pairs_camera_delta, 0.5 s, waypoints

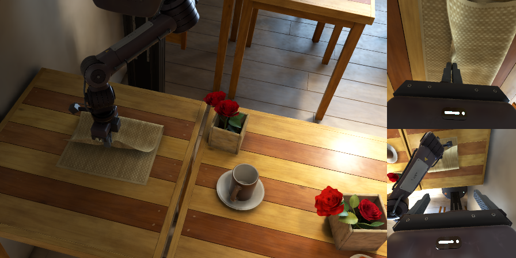R -288 -386 1068, -6 65 76, -97 -22 10, 110. L -273 42 1313, -6 65 76, 19 -74 65, 3. Camera 1892, 6 -65 -76

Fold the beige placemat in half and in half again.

R: position x=+0 y=+0 z=+0 | L: position x=-12 y=+51 z=-14 rotation rx=-0.2 ry=+0.3 rz=+0.4 grip=-1
